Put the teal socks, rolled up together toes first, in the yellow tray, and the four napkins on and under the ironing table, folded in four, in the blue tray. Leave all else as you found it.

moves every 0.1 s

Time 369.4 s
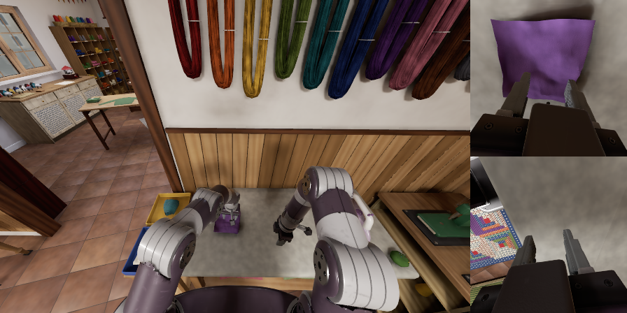C538 R550691337494600504511497599045e552568310 L491710374494599511599507492055e478603321

R503499495500492501500 L533503509
R503499496501492500500 L531504508500501499500
R503500496501495500500 L519510504
R502501497 L506516500501501500500
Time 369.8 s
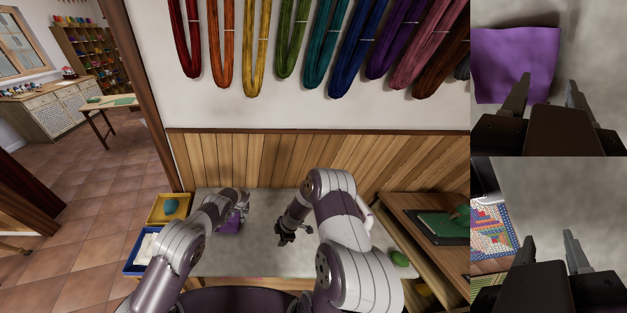C538 R550691336493600504500496600045e552568309 L502713378495599511599506491055e483611322

L501512499
hold
hold
hold
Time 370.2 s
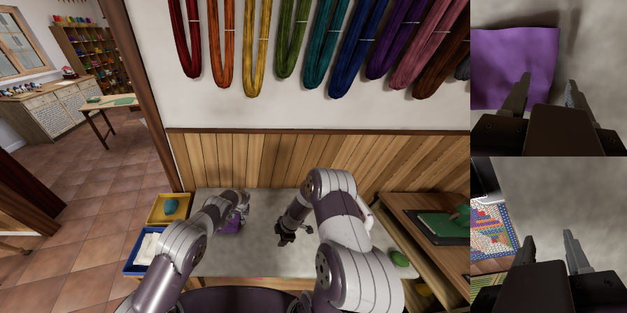C538 R550691336493600504500496600045e553568309 L503716378495599511599506491055e484613322

L484497494500499500500
L467495490500499499500
L459493489500499499500
L459493489
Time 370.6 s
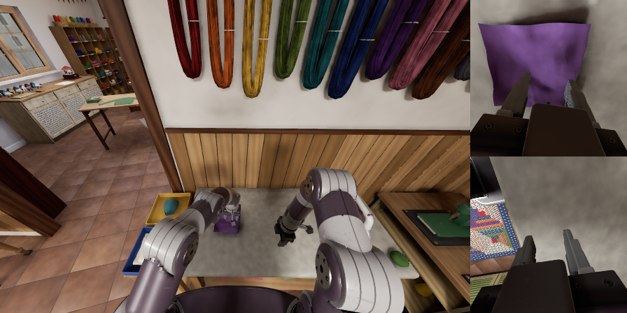C538 R550691336493600504500496600045e553568309 L489714375496599512600505492055e477606322

L460494489499498500500
L461494489
L461494490500499500500
L460494489500499499500
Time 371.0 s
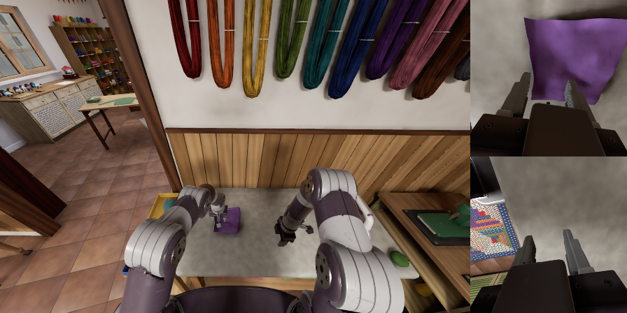C538 R550691336493600504500496600045e553568309 L472711371498599511600503494055e467599321

L459496488
L458499488500499500500
L458501488500498499500
L458501487
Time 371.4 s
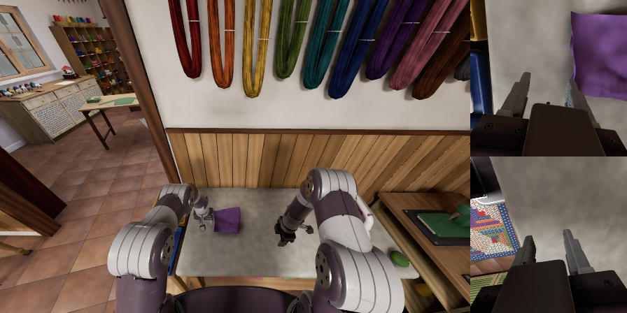C538 R551691336493600504500496600045e553568309 L454711366500599511600501496055e455595320

L458500487499499499500
L458500487
L458501487500499499500
L458501487500498499500
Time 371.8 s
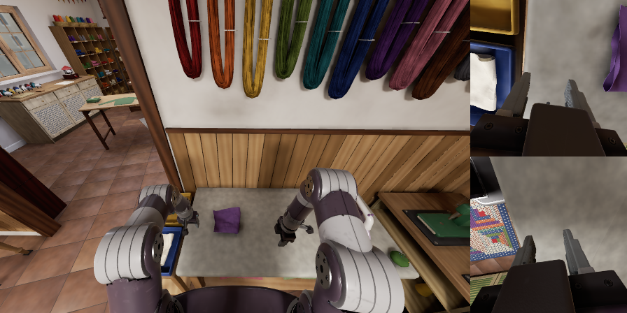C538 R551691336493600504500496600045e553568309 L435711361502599511600498497055e443593318

L458500487
L458500487500499499500
L458500487500499499500
L459501487500499499500
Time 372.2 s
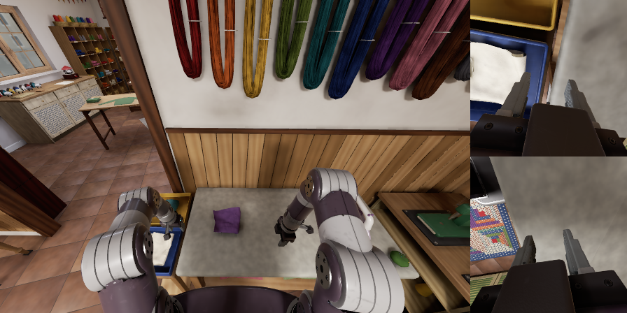C538 R551691336493600504500496600045e553568309 L416712357505599511600496499055e430594315

L459501487
L459501487500499499500
L465504490
L471508493
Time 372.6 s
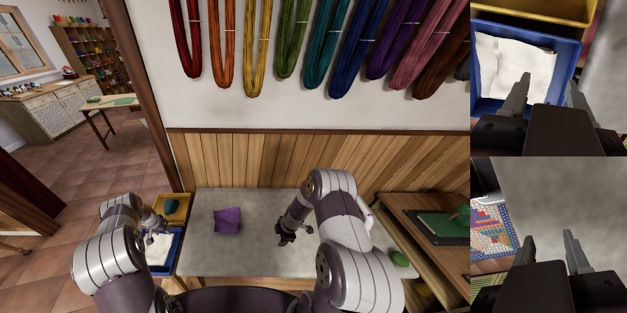C538 R551691337493600504500496600045e554568309 L401713353507599511600493500055e419596311

L474510495499500500500
L475511495499500499500
L474510495500500499500
L473510495501500499500
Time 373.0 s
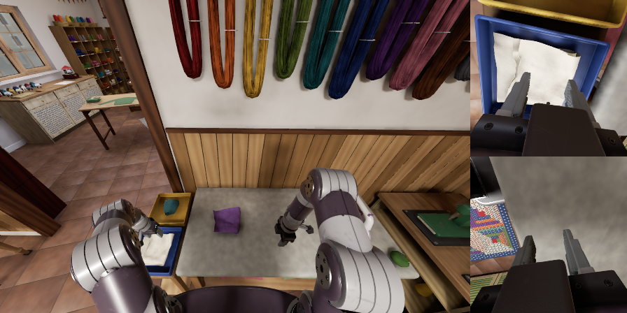C538 R551691336493600504500496600045e554568309 L388718351509599510600491500055e411603310

L474510495
L475510495500500499500
L475510495
L477510495
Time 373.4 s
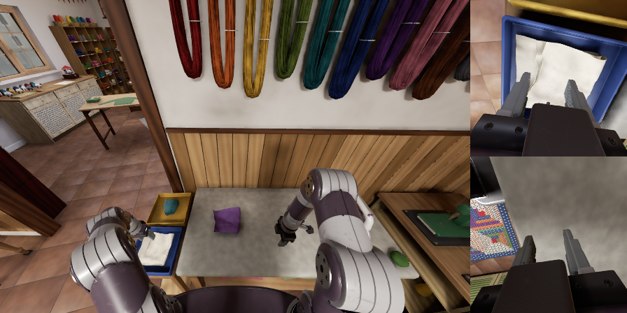C538 R551691337493600504500496600045e554568309 L376723350511599510599489499055e404612308

L486513496500500500500
L497516497
L502518498
L503517498
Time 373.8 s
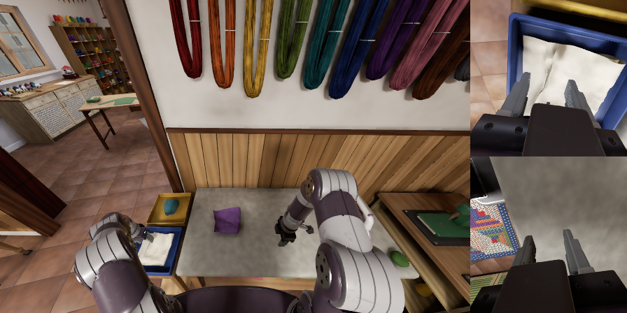C538 R551691337493600504500496600045e554568309 L374731349511599510599489499055e402620308

L502510498e501525499
hold
hold
hold
hold
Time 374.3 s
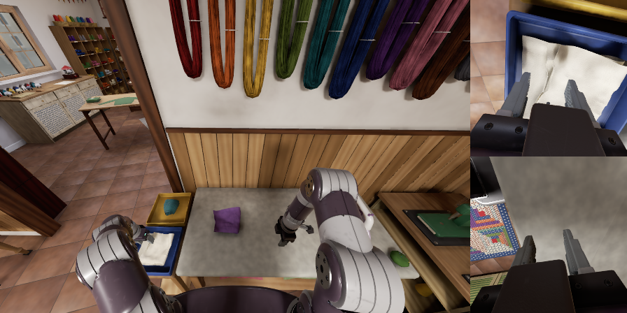C538 R551690337493600504500496600045e554568309 L374732349511599510599489499055e402623307

hold
hold
L501498498
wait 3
L502500499
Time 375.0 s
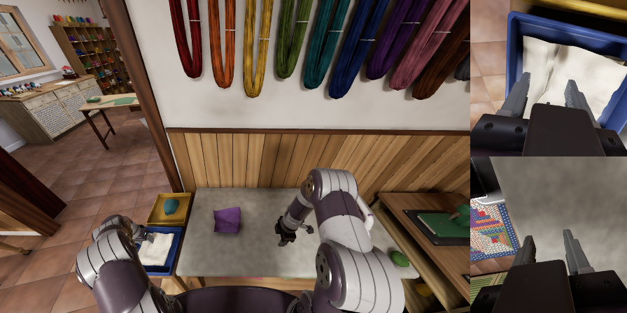C538 R551690337493600504500496600045e554568309 L373732349511599510599489499055e402623307

L502502499
L502504499501499501500
L502504499
L502504499500500502500
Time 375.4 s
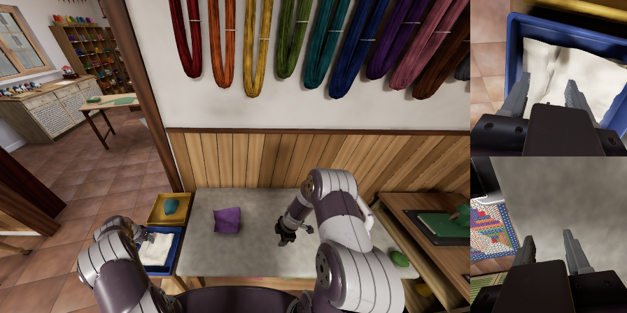C538 R551690337493600504500496600045e554568309 L373734350510599511600490500055e403625307

L502504499
L502504499501500501500
L502504499501500501500
L501504499
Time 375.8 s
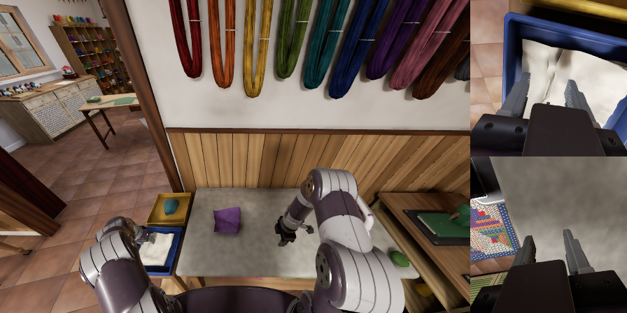C538 R551690336493600504500496600045e554568309 L373737350508599511600492500055e403627308

L501503499
L503504497
L503504497
L502504498
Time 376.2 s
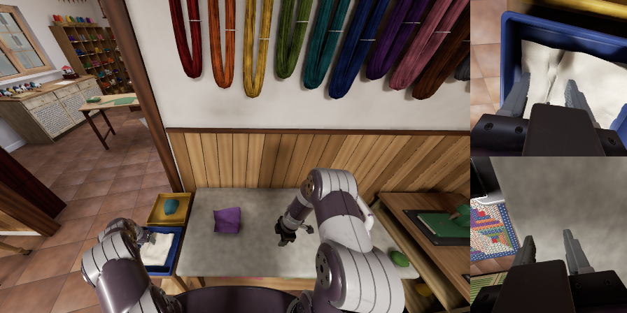C538 R551690336493600504500496600045e554568309 L373739350508599511600492500055e403630308

L502503498
L503498498
hold
hold
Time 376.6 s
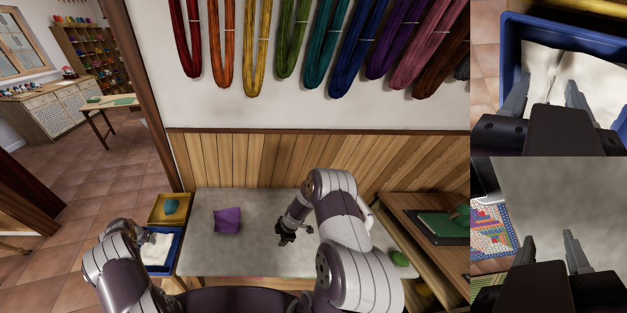C538 R551690337493600504500496600045e553568309 L373739350508599511600492500055e403630308

hold
hold
hold
hold
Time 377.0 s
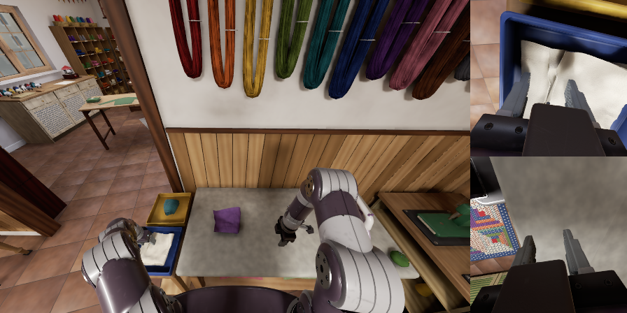C538 R551690337493600504500496600045e554568309 L373739350508599511600492500055e403630308

L501499498
L501500498500500500497
L500500498500500500497
L500499498500500499496
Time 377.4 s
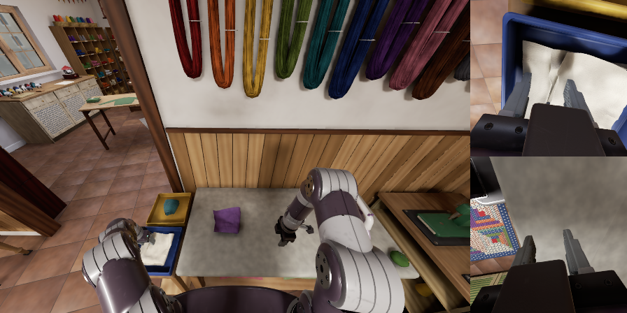C538 R551690337493600504500496600045e553568309 L372739351508599511600492500048e403630308

L499499498500500499495
L499500497500500499496
L499500497501499499496
L499499497501499498496
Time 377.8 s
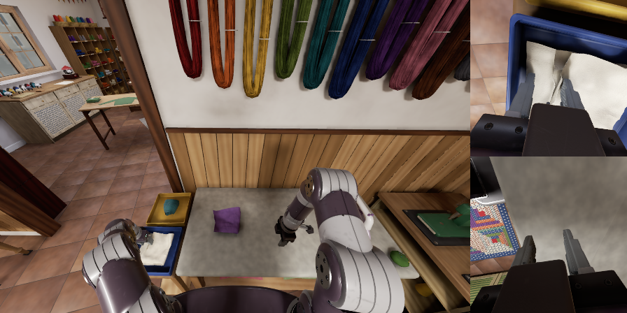C538 R551690337493600504500496600045e553568309 L371739350509599511600491501040e402631307

L499500497500500498496
L499500497500501498496
L500500497500500498496
L500500497500500497496
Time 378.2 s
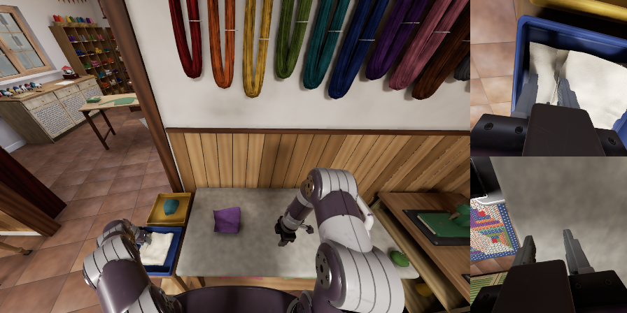C538 R551690337493600504500496600045e553568309 L370739351512599511599488500031e401633307

L500500497500500497496
L500500497500500497496
L500500496500500496496
L501499496501500495496
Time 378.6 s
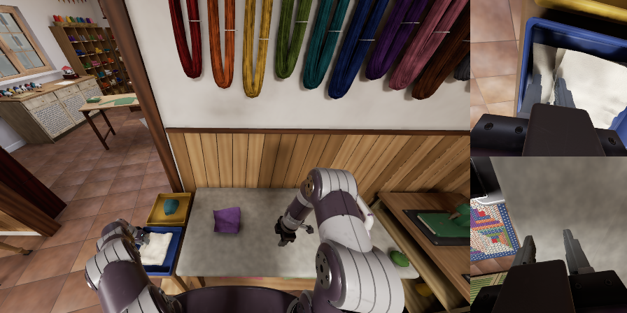C538 R551690337493600504500496600045e553568309 L368739351517598510598482500021e399637306

L502499496501500495496
L503500495500500496496
L504499495500500498496
L505499495500500499496
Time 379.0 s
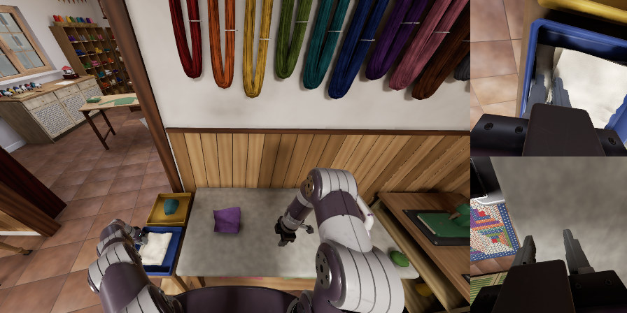C538 R551690337493600504500496600045e554568309 L367739351522597510598478500012e398641305

hold
L506498495
hold
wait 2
L504492496501500502500
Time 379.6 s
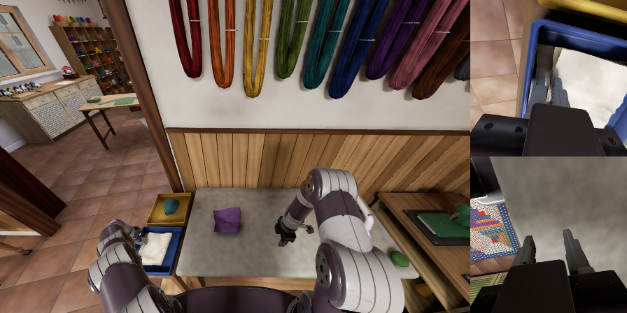C538 R551690337493600504500496600045e554568309 L367739351522597510597478500012e398641305

L504487496501501503503e497486506
L504483497501501503503
L505482497500501503507
L508478497500500504500
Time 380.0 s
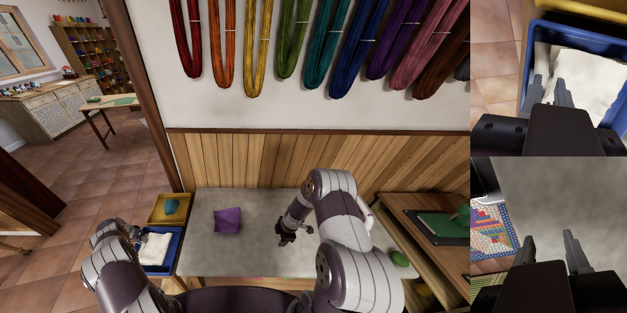C538 R551691336493600504501496600045e554568309 L368734350518598511598482499022e397629307

L511473497500500505508
L513470498500500505500
L513472499500500504500
L509482499
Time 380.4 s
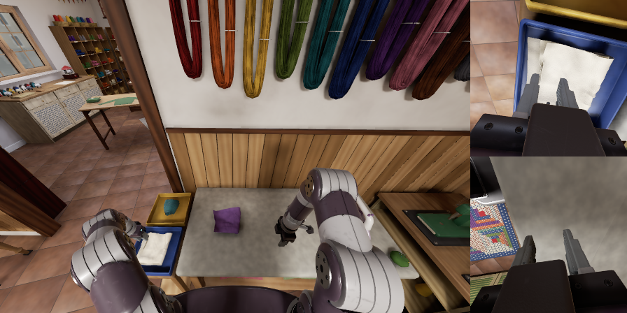C538 R551691337493600504500496600045e554568309 L372722350510599511599490500030e400612308

L505493498
L502499498
hold
L504498499500500500504
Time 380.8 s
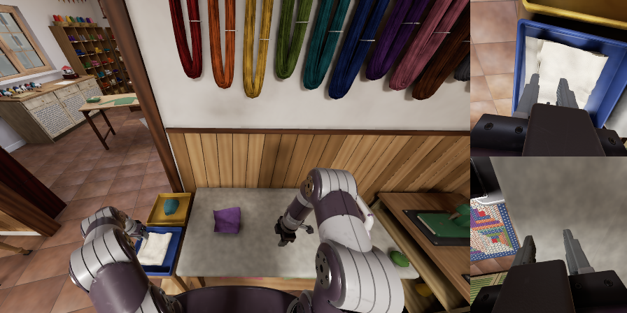C538 R551691336493600504500496600045e554568309 L373721350510599511599490499030e401611308

L517494500500500501500
L530490501500500502503
L537488501500500503500
L538488502500500503504
